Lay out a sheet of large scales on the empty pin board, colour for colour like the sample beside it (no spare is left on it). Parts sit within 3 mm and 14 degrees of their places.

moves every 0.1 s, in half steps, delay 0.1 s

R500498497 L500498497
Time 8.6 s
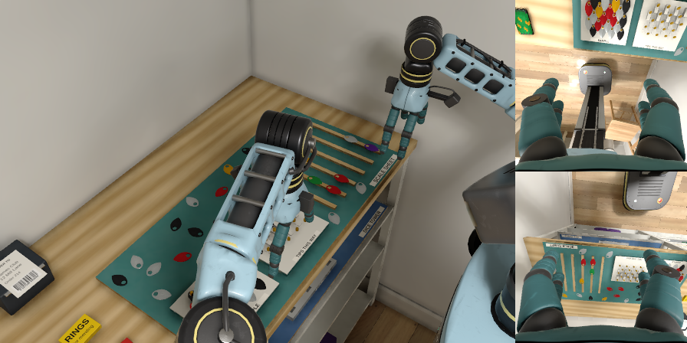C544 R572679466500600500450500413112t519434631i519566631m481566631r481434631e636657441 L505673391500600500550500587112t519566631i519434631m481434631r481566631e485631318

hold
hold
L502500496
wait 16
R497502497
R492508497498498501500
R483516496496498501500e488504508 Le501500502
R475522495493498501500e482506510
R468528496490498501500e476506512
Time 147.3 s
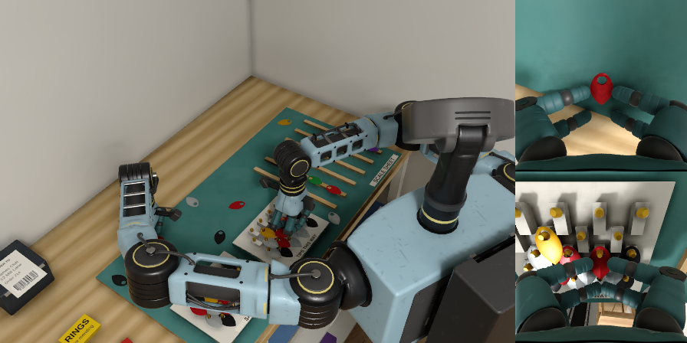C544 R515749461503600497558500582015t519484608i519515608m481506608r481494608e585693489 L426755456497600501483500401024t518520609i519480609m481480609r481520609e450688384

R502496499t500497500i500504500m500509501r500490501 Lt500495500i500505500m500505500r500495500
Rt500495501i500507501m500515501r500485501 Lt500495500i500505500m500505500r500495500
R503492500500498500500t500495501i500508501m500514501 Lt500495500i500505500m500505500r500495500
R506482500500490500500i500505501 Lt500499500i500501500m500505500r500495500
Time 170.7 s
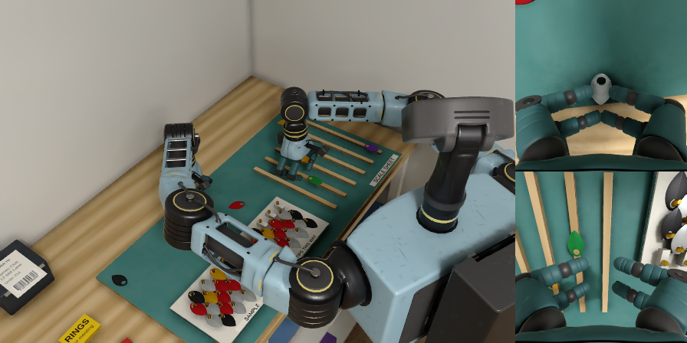C544 R521742502508600494442499418028t519478609i519522609m481522609r481478609e593689493 L447753490498600503429500430016t518516609i519484609m481494608r481507608e462687414

R540506600 L553436482500574500500
R531512579501498502500 L570450474500600500500
R522518557 L580470471500612500500
R514518532 L585486467497618500500
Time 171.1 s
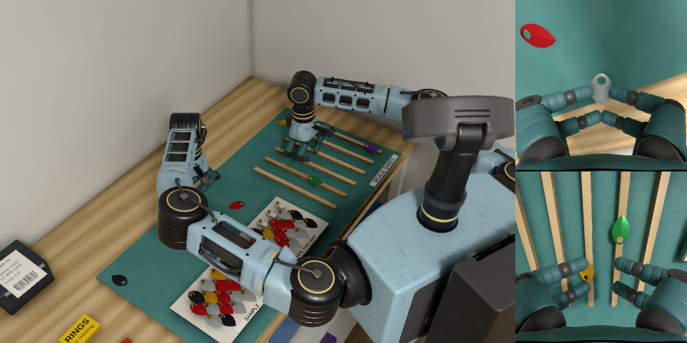C544 R527743519508599494443499418028t519478609i519522609m481522609r481478609e594689494 L453744488498600504410500455016t518516609i519484609m481494608r481507608e460682410

R509516516 L587494463497620500500
R504510505 L586498459499620498500
R503506500 L586498456499620498500
L583498453499620498500
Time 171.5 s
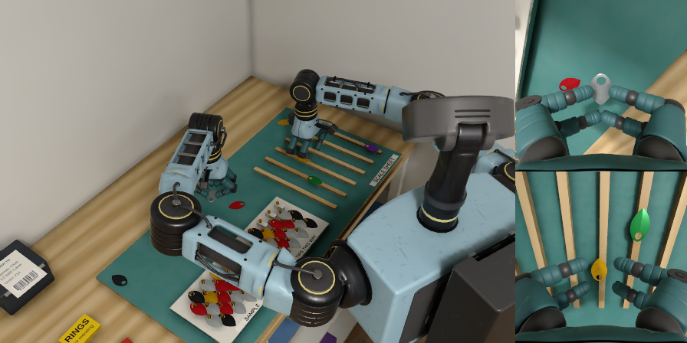C544 R528745523508600494444499417028t519478609i519522609m481522609r481478609e594690494 L467742484500600503402500518016t518516609i519484609m481494608r481507608e458681405

L583498450500620500500
L581500450499620498500
L579500448499620498500
L575500446499620498500e497496490
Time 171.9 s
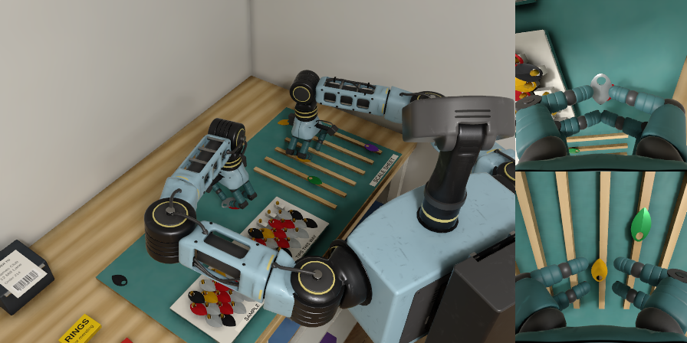C544 R528746523508600494444500417028t519478609i519522609m481522609r481478609e594690494 L480742476502600503433499574016t518516609i519484609m481494608r481507608e456682402

L573500443499620498500e495498488
L569498442499620498500e497496490
L564498443499616498500
L557500449499606498500
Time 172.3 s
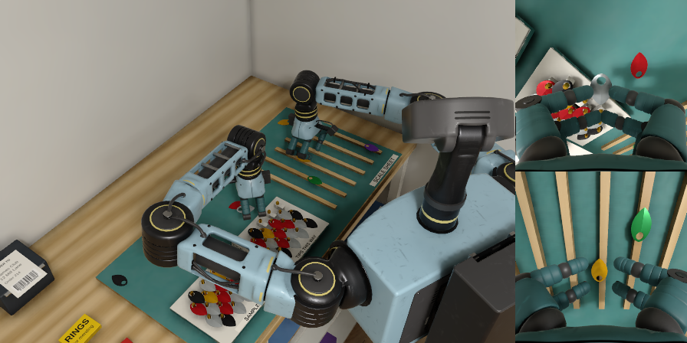C544 R528746523508600494444500417028t519478609i519522609m481522609r481478609e594691494 L491742468503600500492500600016t518516609i519484609m481494608r481507608e455682400

L549502456500594500500
L538506465500578500500
L529508473500560500500
L518510482499538498500
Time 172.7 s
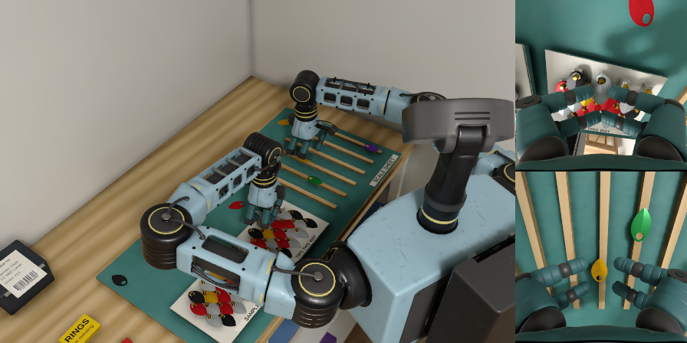C544 R528746523508600494444500417028t519478609i519522609m481522609r481478609e594691494 L499743461503600499545500589016t518516609i519484609m481494608r481507608e455682399

L511510491
L505508496
hold
L502502499
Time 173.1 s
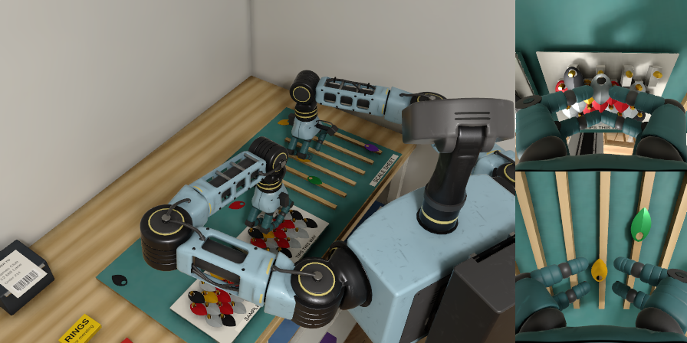C544 R528746523508600494444500417028t519478609i519522609m481522609r481478609e594691494 L501744459503600498559500581016t518516609i519484609m481494608r481507608e455683399

hold
L502500499
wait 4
L502500499
hold
hold
R506520498500504500500t500498500i500502500m500502500r500498500 L499502498
R509538498500506500500 L496504498
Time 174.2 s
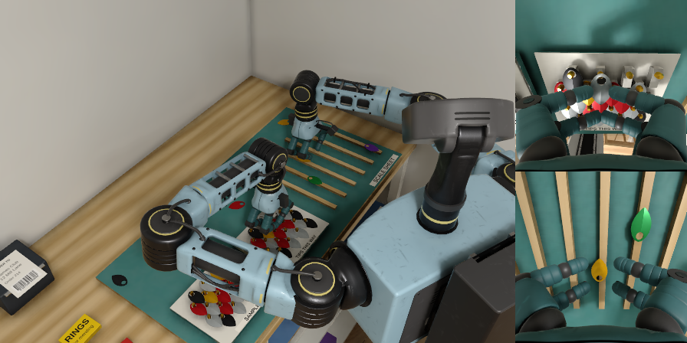C544 R528746523508600494444500417028t519478609i519522609m481522609r481478609e594691494 L501745459503600498559500581016t518516609i519484609m481494608r481507608e455683399

R509546498 L496506498
R507540499 L499506498
R503528500 L502508499
R502520499 L502512499
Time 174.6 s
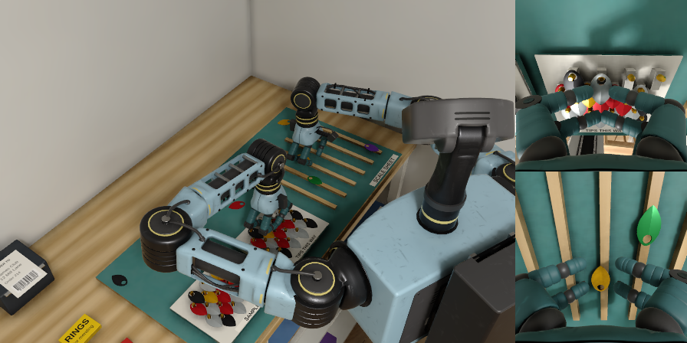C544 R529752524508600494441500419032t519476609i519524609m481524609r481476609e595694494 L501746459503600498559500581016t518516609i519484609m481494608r481507608e454684399

R499510496 L502514499
R498504491e493496498 L502512499
R495500488 L502508499
R495498488
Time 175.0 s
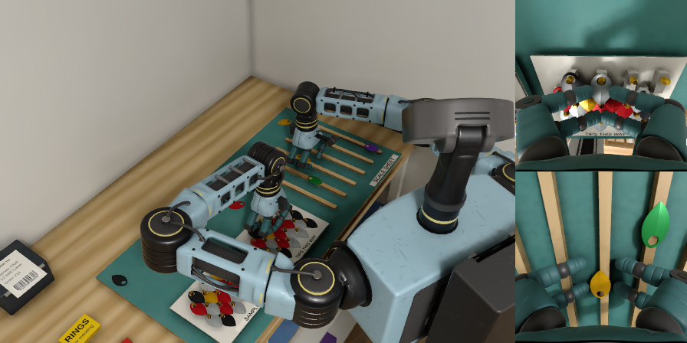C544 R529754523508600494441500419032t519476609i519524609m481524609r481476609e594695494 L501748459503600497559500581016t518516609i519484609m481494608r481507608e454684399

hold
hold
R501494502
R503492503
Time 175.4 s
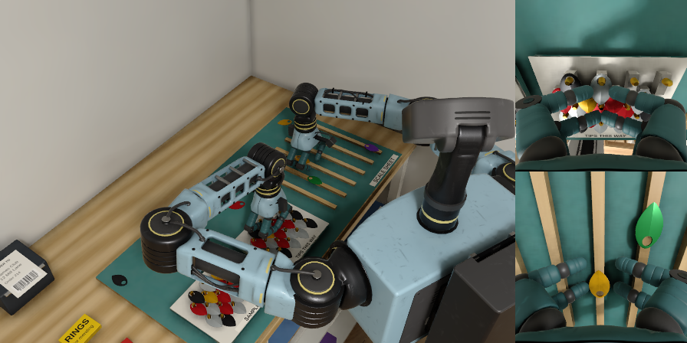C544 R528754522508600494441500419032t519476609i519524609m481524609r481476609e594694494 L501748459503600498559500581016t518516609i519484609m481494608r481507608e454684399

R503492503
hold
hold
hold
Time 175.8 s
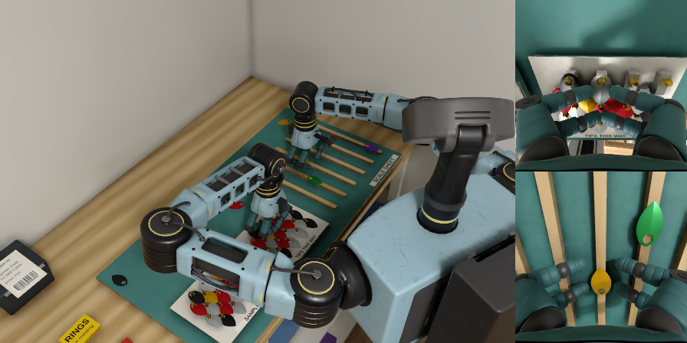C544 R528753523508600494441500419032t519476609i519524609m481524609r481476609e594694494 L501748459503600498559500581016t518516609i519484609m481494608r481507608e454684399

Rt500505500i500495500m500495500r500505500 L502498499i500504498m500501499r500498499
L502496499t500499500i500501500r500499500
Rt500505500i500495500m500495500r500505500 Lt500501500i500499500m500499500r500501500
Rt500505500i500495500m500495500r500505500 L502492499t500504500i500497500m500497500r500503500
Rt500505500i500495500m500495500r500505500 L497480497500494500500t500506500i500494500m500495500r500505500
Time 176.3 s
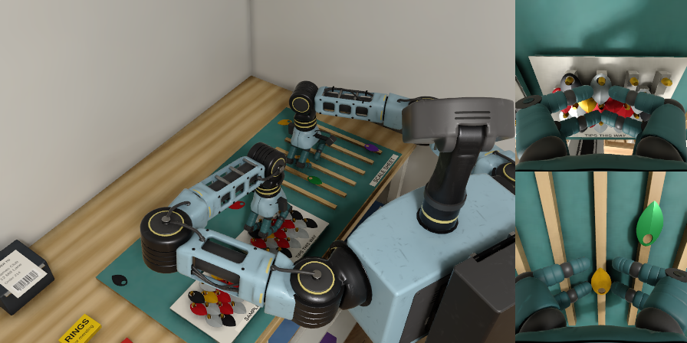C544 R528753523508600494441500419023t519481609i519520609m481520609r481480609e594694494 L501748459503600498559500581016t518516609i519483610m481493608r481507608e454684399

Rt500505500i500495500m500495500r500505500 L488468495500482500500t500506500m500486500r500513500
Rt500505500i500495500m500501500r500499500 L463468487500452500500t500503500i500497500m500487501r500513501
Rt500505500i500495500 L438476482500424500500
Rt500505500i500495500m500502500 L417486476500400500500
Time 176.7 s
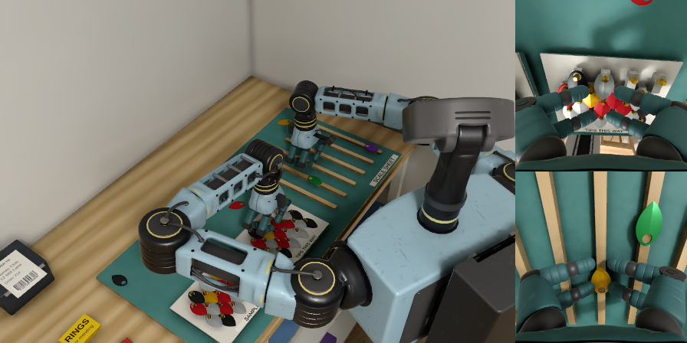C544 R528753523507600494441500419012t519487609i519514609m481516609r481484609e594693494 L499744459503600498552500586028t518522609i519478610m481483608r481517609e454683397

Rt500505500i500495500 L405492475500388500500
Rt500505500i500495500 L400496475498384501500e484500429
Rt500505500i500495500 L396498476498382501500e487502429
Ri500495500 L391498474498382501500e491504434
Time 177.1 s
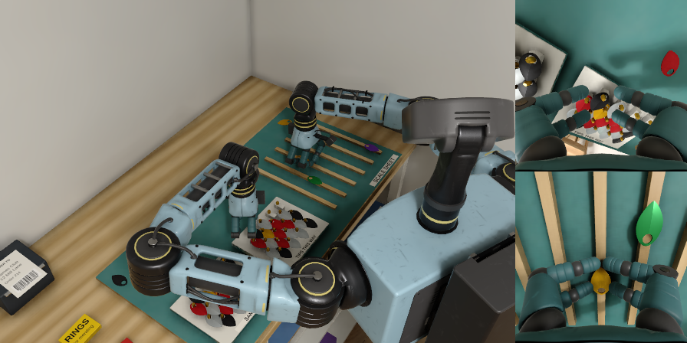C544 R528753523507600494441500419000t519493609i519509609m481518609r481482609e594694494 L485743455505600500498500600028t518522609i519478610m481479609r481522609e451684385

Rt500500499i500499499m500498499r500503499 L390500473498382501500e494506437
R503498500t500500498i500499498m500497499 L388500470498382501500e496506440
R503494500t500502498i500498498m500496499r500504499 L385498469500382503500e499506446
R502488499i500497498 L382498466500382503500e501504452
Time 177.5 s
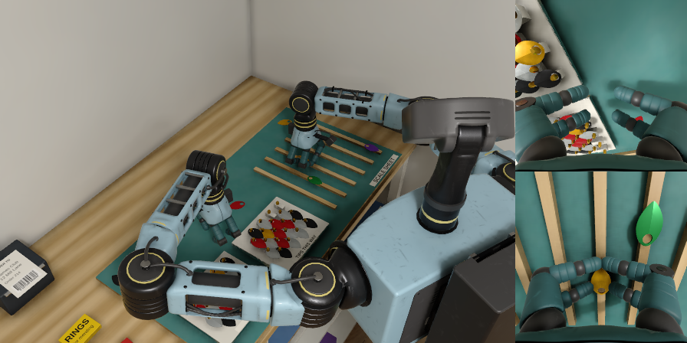C544 R528753523507600494441500419000t519494609i519507609m481517608r481483609e594694494 L467743451504600502438501578028t518522609i519478610m481479609r481522609e450684374

R503482497 L381498465500382503500
R501466492 L380498461498380501500
R496452480 L378498459498380501500
R484444450r500502499 L379498456498380501500
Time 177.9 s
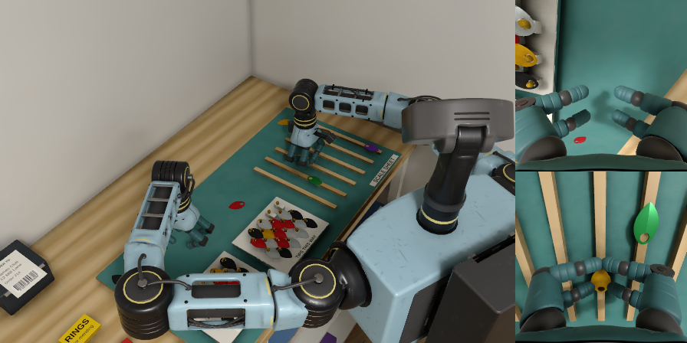C544 R528751523507600494441500419000t519495609i519507609m481515608r481484609e594693494 L448743445502600504403501525028t518522609i519478610m481479609r481522609e450685366

R468446417 L379500453498382501500
R458462389 L381500449500384503500
R451478371t500501499i500498499e475490490 L385500448500386503500
R449490363e466496484 L396504452500396503500
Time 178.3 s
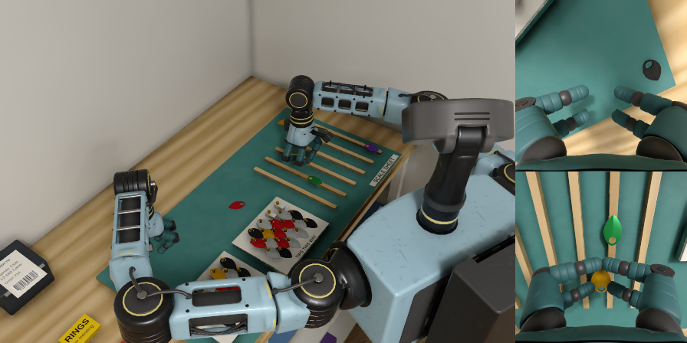C544 R524743512507600495441500419000t519495609i519507609m481515609r481484609e594690494 L429743438500600503408501461028t518522609i519478610m481479609r481522609e450687362

R446496359e453498479 L410510456500408503500
R446498359t500501499e448500473 L430518465500428503500
R449500363 L451524473500446503500
R452500373 L473522484500468500500
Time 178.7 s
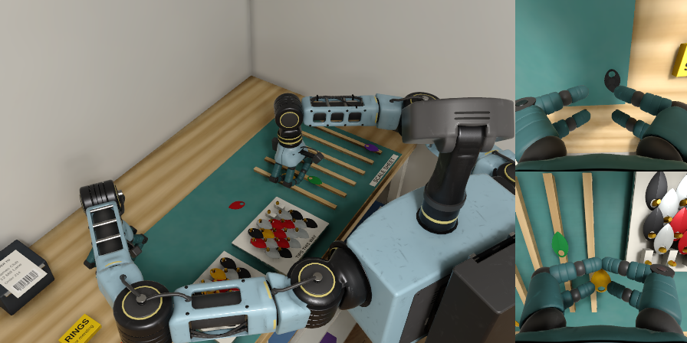C544 R515742491508600495441500419000t519494609i519507609m481515609r481484609e588689491 L413744430498600502440500420028t518522609i519478610m481479609r481522609e451687361

R459502387i500499498 L488518492500484500500
R466504408 L497510497
R474508430 L502506499
R484510456
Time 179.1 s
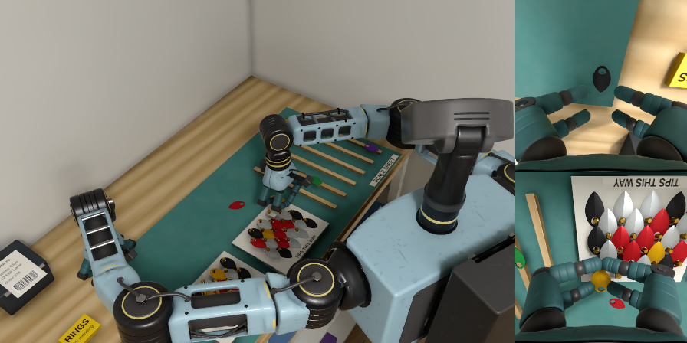C544 R508742472508600495441500419000t519494609i519507609m481515609r481484609e580690486 L410748428498600502452501412028t518522609i519478610m481479609r481522609e450687362

R493510477i500498499
R501508492
R503506497500500500500
hold
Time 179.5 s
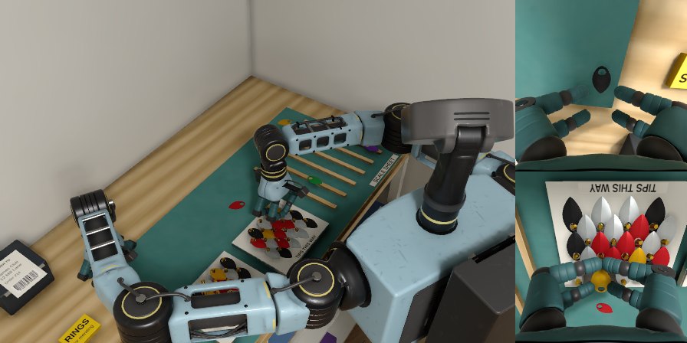C544 R506744467508600494441500419000t519494608i519508608m481515609r481484609e578691484 L410748428498600502452500412028t518522609i519478610m481479609r481522609e451688361

hold
hold
R503504500504500505500 L503514500500506500500i500501499r500499500
R504508502505500509500 L503528500500510500500t500498499i500504498m500503499r500496499
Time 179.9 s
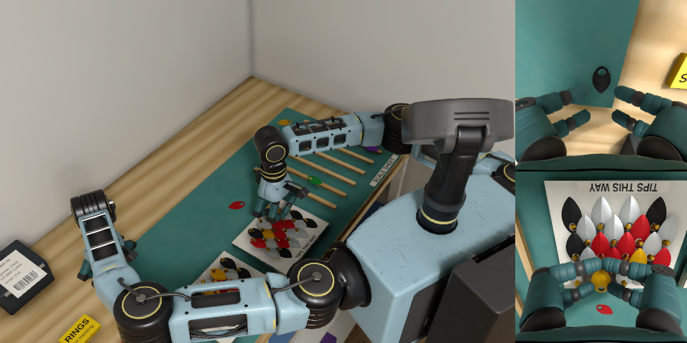C544 R506744467508600494441500419000t519494608i519507608m481515609r481484609e577691484 L410748428498600502452500412028t518522609i519478610m481479609r481522609e451688361

R504514502505500509500 L503536500t500499500i500501500m500501500r500499500
R504516502 L503532500t500498499i500503499m500503499r500497499
R503516500503500503500 L504524499t500499500i500500501m500500501r500501500
R504514499 L503516497
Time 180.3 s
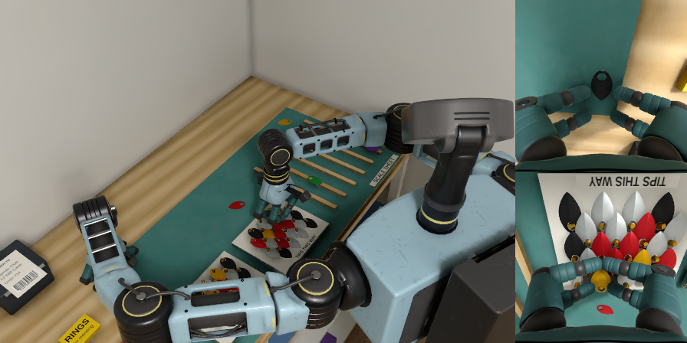C544 R506747467504600497441500419000t519494608i519507608m481515609r481484609e579692485 L410754428498600502448500414024t518521609i519481609m481480609r481520609e450689362

L503510497r500501500
Li500499500
R502502499
Lt500500501
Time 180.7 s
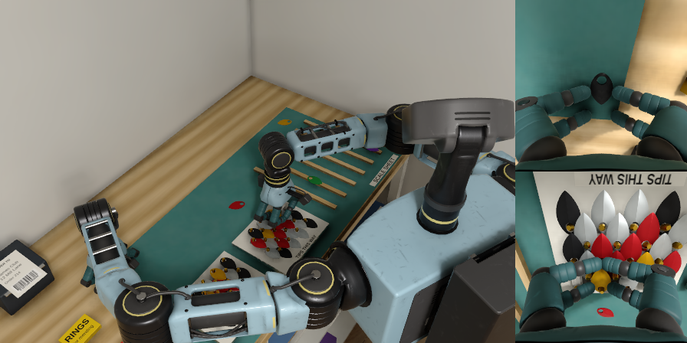C544 R506748467503600497441500419000t519494608i519507608m481515609r481484609e579692485 L410755428498600502448500414023t518520608i519480609m481480609r481520609e450689362

Li500499501
Lm500500499
R503498500
Rt500500499i500499499 L503502500t500496501i500504501m500505500r500495500
Rt500496500i500503500m500500499r500500499
R502496499t500488501i500510501m500504500r500496500 Lt500495500
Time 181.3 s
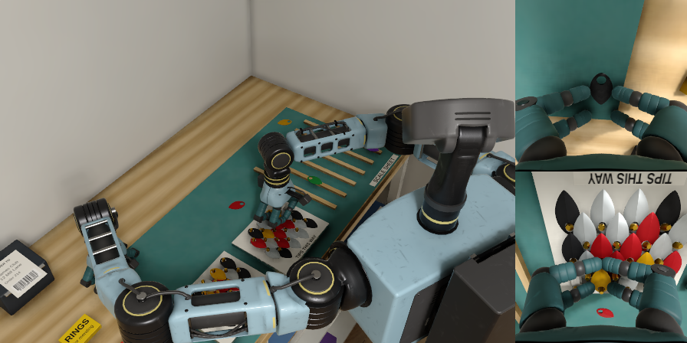C544 R506748467503600497441500419000t519494608i519508608m481515609r481484609e579693485 L410755428498600502448500414023t518519609i519480609m481480609r481520609e450689362

Rt500484501i500514501m500506501r500494501 Lt500495500i500505500m500505500r500495500
R503492500i500513501m500506501r500494501 Lt500495500i500505500m500505500r500495500
R506478500i500508500 Lt501500500i500500501m500505500r500495500
R514460501e509476508 Lm500505500r500495500
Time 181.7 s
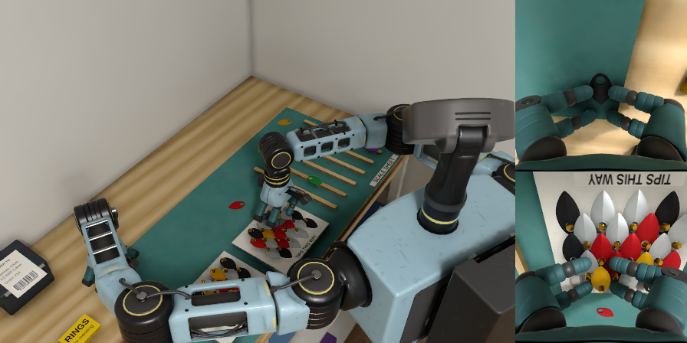C544 R506748467503600497441500419023t519480609i519519609m481520609r481480609e579692485 L410755428498600502448500414016t518515609i519483609m481486609r481514609e450689363

R540440500i500501500 Lt500501499i500500499m500505500r500495500
R569430501501500502500 Lm500505500r500495500
R599430502t500501500 Lm500505500r500495500
R618434502501500502500 Lm500501499r500500499
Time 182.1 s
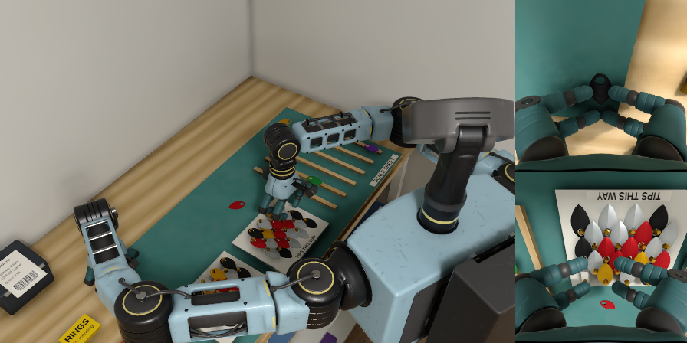C544 R511740467503600498441500419029t519477609i519522609m481522609r481478609e583688488 L410755428498600502448501414017t519516608i519483608m481492609r481508609e450689363

R629440503 L502500499t500498500i500503499m500502498r500499498
R633442502501500502500e613476537 L502496499t500498499i500504499m500503497r500498497
R633444502 L502490499
R633446502 L503482500500502503500t500498499
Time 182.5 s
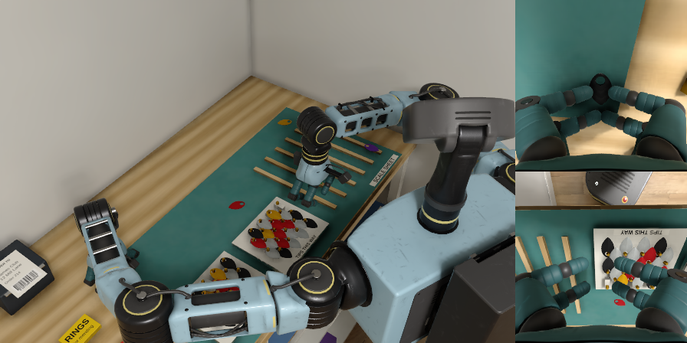C544 R529730468501600499441499419028t519478609i519522609m481522609r481478609e600685496 L410755428498600502448500414016t519516608i519483608m481494608r481507608e450689363

R625450501502500499500 L508466503500506503500i500504498
R615456502 L521450509501516502500
R598462501502500499500 L549438524500540500500
R579470501 L580436542500568500500
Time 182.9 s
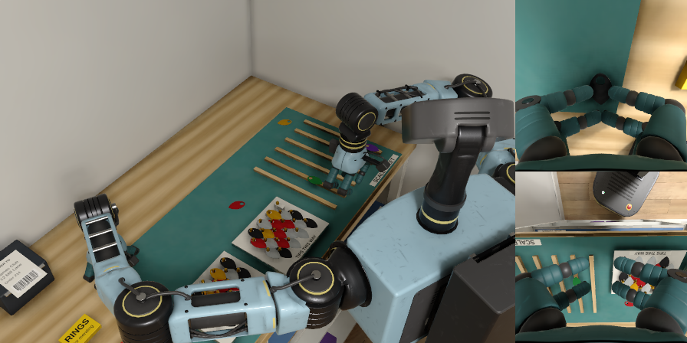C544 R548722469500600500441500419028t519478609i519522609m481522609r481478609e618682499 L410751429497600502446500416016t519516608i519483609m481494608r481507608e450688362

R558478500 L607448558500592500500
R540486500 L625466567500606500500
R524492501 L636482568500614500500e497488534
R513496500 L641494567500618500500e497486542
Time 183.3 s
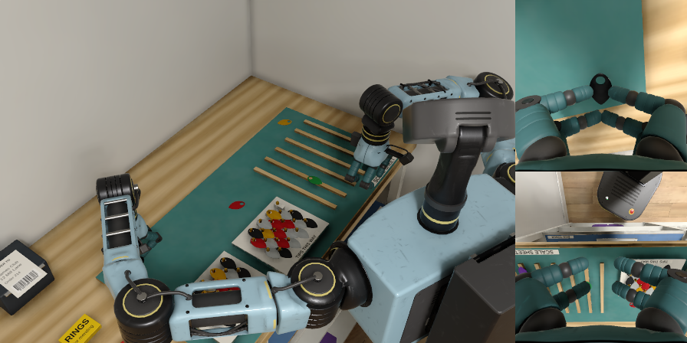C544 R559718470500600500441500419028t519478609i519522609m481522609r481478609e627681499 L424743437498600503416500446016t519516608i519483609m481494608r481507608e450687363

R507498499500500500500 L643498563499618498500
L644498561499618498500
L643498557500618497500
L643500554500618497500
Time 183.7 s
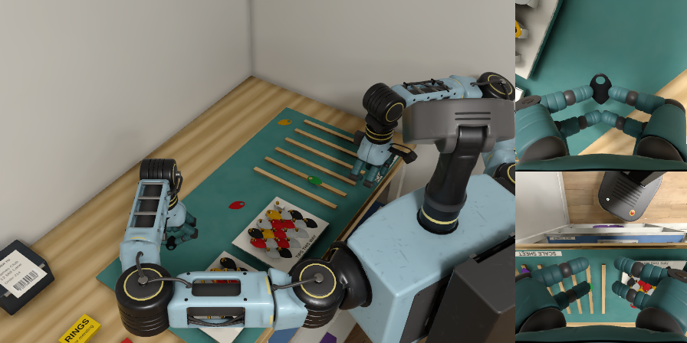C544 R560718470500600500441500419028t519478609i519522609m481522609r481478609e628681499 L446742448499600503400499506016t519516608i519483609m481494608r481507608e450685370

L642500553500618497500
L639500549500618497500e510488583
L638498548502618499500
L635500545502618499500
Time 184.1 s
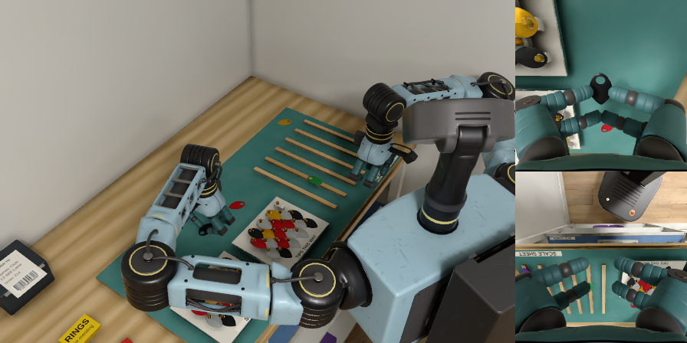C544 R560718470500600500441500419028t519478609i519522609m481522609r481478609e628681499 L467742457502600502424500565016t519516608i519483609m481494608r481507608e450684381

L633498542502618499500
L630500542500618500500
L624500541499616498500
L619500541500614497500
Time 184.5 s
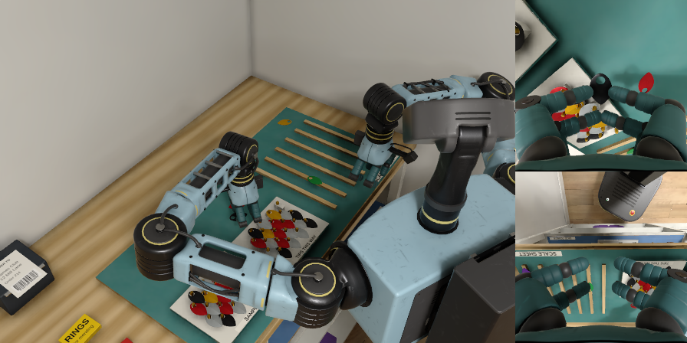C544 R560718470500600500441500419028t519478609i519522609m481522609r481478609e628681499 L488742465503600500478500598016t519516608i519483609m481494608r481507608e453682395

L605500537500604497500
L593502532502592499500e544500573
R500500497 L573506524502574499500e538498557
L557508520502558499500
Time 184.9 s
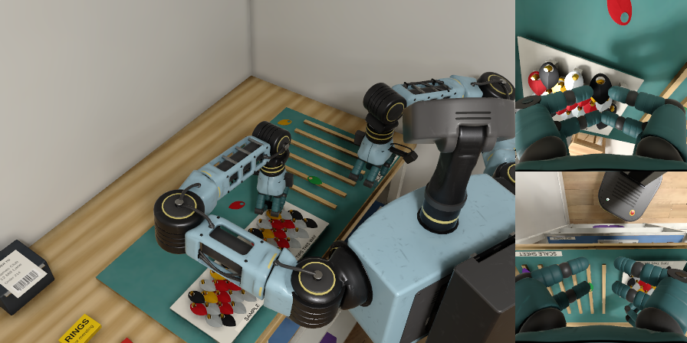C544 R560718470500600500441500419028t519478609i519522609m481522609r481478609e628681499 L505742471503600498536501593016t519516608i519483609m481494608r481507608e460683410

L534510513502536499500
L518510506
hold
L502506499
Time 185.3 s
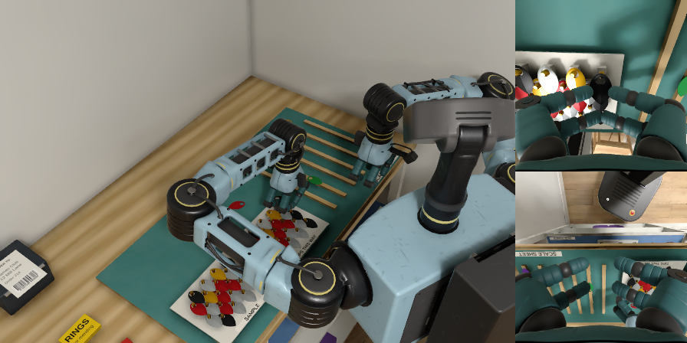C544 R560718470500600500441500419028t519478609i519522609m481522609r481478609e628681499 L512744474503600497558500581016t519516608i519483609m481494608r481507608e464683415

hold
hold
hold
Li499505497
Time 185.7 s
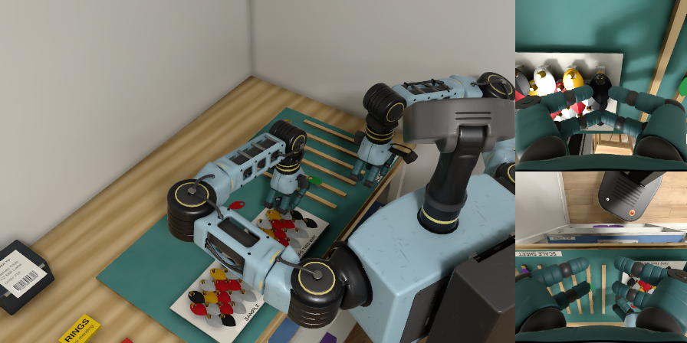C544 R560718470500600500441500419028t519478609i519522609m481522609r481478609e628681499 L512745474503600498559500581016t519516608i519483609m481494608r481507608e464683415

hold
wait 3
R500500497
R499500496
hold
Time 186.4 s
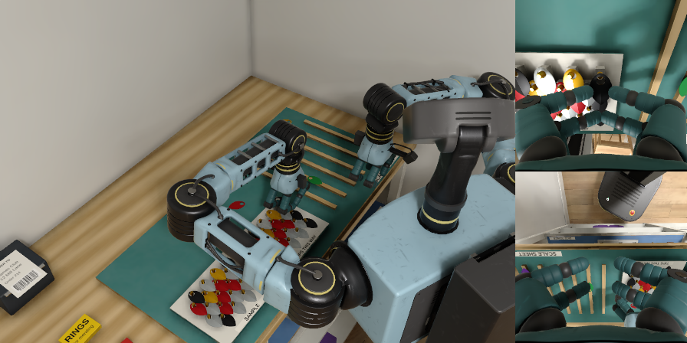C544 R560718470500600500441500419028t519478609i519522609m481522609r481478609e628681499 L512745474503600498559500581016t519516609i519483609m481494608r481507608e464683415

hold
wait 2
L500502497500502500500
L497504497
L497510497
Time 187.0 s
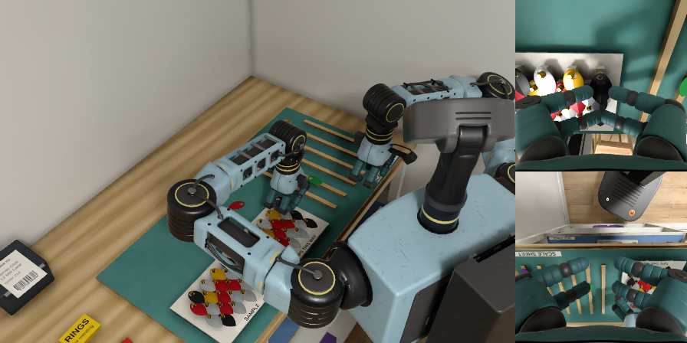C544 R560718470500600500441500419028t519478609i519522609m481522609r481478609e628681499 L512745474503600498559500581016t519516609i519483609m481494608r481507608e464683415

L497514497500502500500
L500516497
L500516497
hold
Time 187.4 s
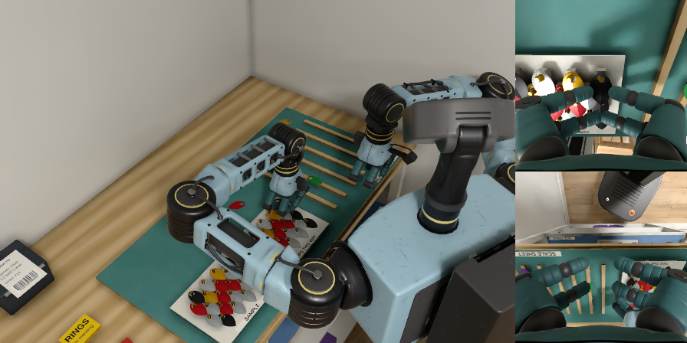C544 R560718470500600500441500419028t519478609i519522609m481522609r481478609e628681499 L512747474503600498560500580016t519516609i519483609m481494608r481507608e464684415

hold
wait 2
L502498499t500498499i499503498m500502499r500498499
L502496499t500499500i500501500m500501500r500499500
Lt500501500i500499500m500499500r500501500
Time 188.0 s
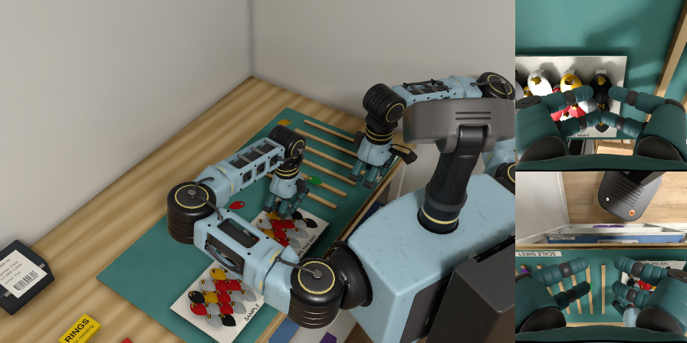C544 R560718470500600500441500419028t519478609i519522609m481522609r481478609e628681499 L512748474503600498560500580016t519516609i519483609m481494608r481507608e464685415

L500492497t500504500i500496500m500497500r500503500
L499480496t500506500i500494500m500494500r500506500
L496462493m500486500r500513500
L486438480501500502500i500498500r500512501
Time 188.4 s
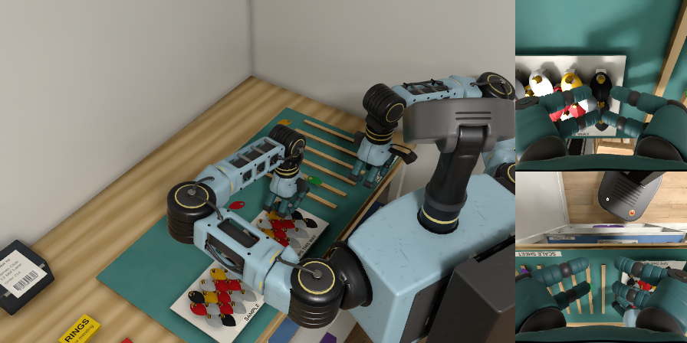C544 R560718470500600500441500419028t519478609i519522609m481522609r481478609e628681499 L512747474503600498560500580022t519519609i519481609m481491608r481510608e464684415

L473418468m500490500
L462406456503500503500
L455404447
L453410445
